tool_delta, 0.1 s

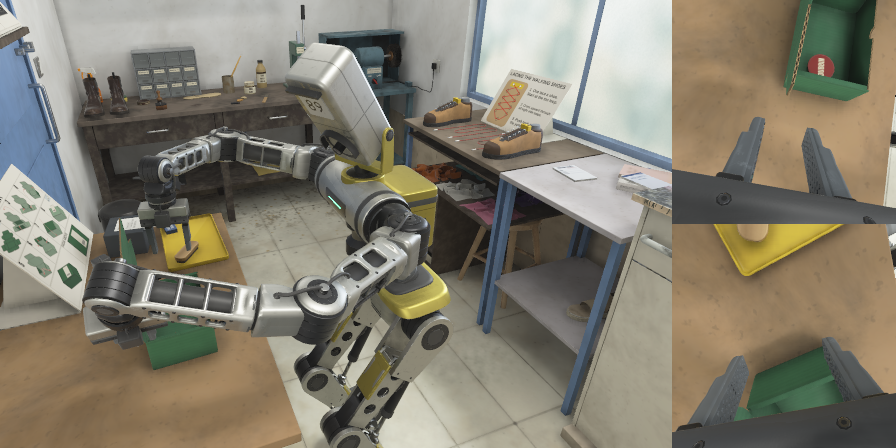R -425 608 1016, 0 100 0, 98 0 17, 70. L -353 552 621, -21 85 49, 92 0 39, 36. Base. Camera 1563, -1 48 88, 100 1 0

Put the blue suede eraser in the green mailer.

R554490503500500526500 L500500500
